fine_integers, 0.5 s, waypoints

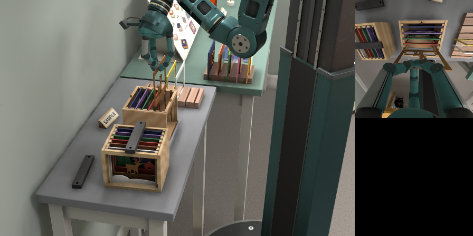R 316 -188 1040, 4 10 -99, -94 -34 -7, 0, tips 0 -7 151, 6 3 152, -9 5 152. Base. Camera 897 1056 1673, -40 -76 -51, -89 46 0
31604,-18826,103959,-24861,17415,389,0,0,-675,15115,580,335,15155,-950,548,15156,0,0,0

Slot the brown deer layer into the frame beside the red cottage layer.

31569,-18933,98480,-24948,17467,87,306,0,639,14301,-1120,-665,13957,888,-487,13921,-1,0,-1
